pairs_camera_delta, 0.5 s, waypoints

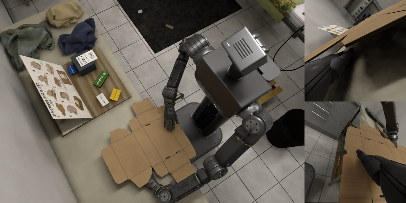R 115 102 1451, -4 36 93, 7 93 -36, 24, tips 47 87 63, 22 118 85, 4 130 85, -15 122 81, -33 102 74. L -31 433 1335, -28 11 95, 68 72 12, 25, tips 47 -87 63, 23 -120 81, 4 -128 86, -15 -121 82, -34 -104 70. Base. Camera 2189, 3 -35 -94

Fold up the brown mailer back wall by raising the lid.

R: position x=+1 y=+40 z=-36 rotation rx=-6.4 ry=+2.8 rz=+8.4 thumb thumb_x=+0 thumb_y=+0 thumb_z=+0 index index_x=+0 index_y=+2 index_z=-3 middle middle_x=+1 middle_y=-1 middle_z=+1 ring ring_x=+0 ring_y=-1 ring_z=+1 little little_x=-1 little_y=+2 little_z=-2 | L: position x=-6 y=-9 z=+3 rotation rx=-0.1 ry=+0.0 rz=+0.2 grip=-1 thumb thumb_x=+0 thumb_y=+0 thumb_z=-1 index index_x=+0 index_y=+0 index_z=+1 middle middle_x=+0 middle_y=+0 middle_z=+1 ring ring_x=+0 ring_y=+0 ring_z=+0 little little_x=+0 little_y=+0 little_z=+0 | base forward=+0 left=+1 turn_left=+0.0
